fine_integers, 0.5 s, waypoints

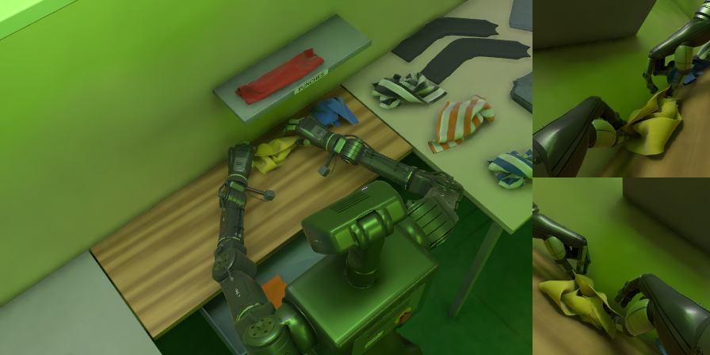R 621 -303 848, 68 18 -72, 69 18 70, 20, tips 15 30 124, 24 65 125, 6 64 125, -10 40 66, -21 39 60. L 662 -176 835, 51 -53 -68, -47 49 -73, 0, tips 15 -40 126, 24 -49 125, 7 -52 127, -10 -43 56, -22 -42 51. Base. Camera -325 439 2433, 46 -31 -83, -62 -79 -5
62059,-30320,84792,15589,20164,8252,2013,1517,2963,12440,2369,6537,12509,617,6416,12547,-969,3998,6639,-2147,3905,6003,66151,-17553,83485,-9801,24463,-10697,0,1469,-3973,12604,2390,-4899,12533,681,-5180,12745,-1007,-4332,5582,-2176,-4155,5119,0,0,0

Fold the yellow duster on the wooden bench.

62024,-30363,84594,15597,20170,8252,466,1530,3733,12442,2370,5763,12513,617,5443,12553,-978,4029,6551,-2071,3937,5914,66193,-17582,83427,-9802,24464,-10696,0,1695,-6176,11835,2157,-4184,12249,522,-3965,12081,-1059,-4194,5635,-2110,-4076,5154,51,14,3
